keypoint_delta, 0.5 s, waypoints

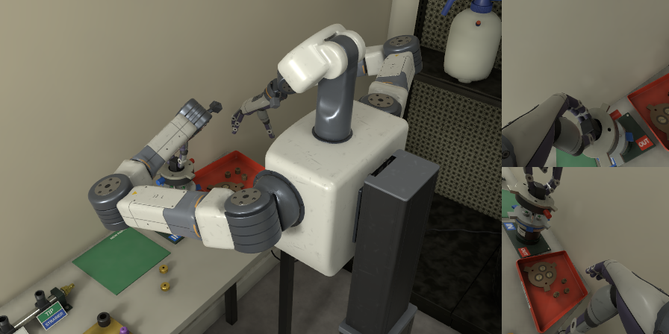R -3 1044 1548, 0 100 0, -97 0 25, 96, tips 15 -12 123, 21 106 124, 4 106 126, -13 107 121, -28 104 102. L -219 1005 1349, 0 100 0, 76 0 -65, 22, tips 15 -28 124, 24 -66 125, 6 -65 125, -10 -43 56, -22 -42 51. Base. Camera 1227, -1 61 80, 100 1 0

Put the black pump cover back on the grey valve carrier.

R500500500t500500500i500500500m500500500l500500501 L501506499488500510511500491t503469488i498516495m499517493r500500500l501501501
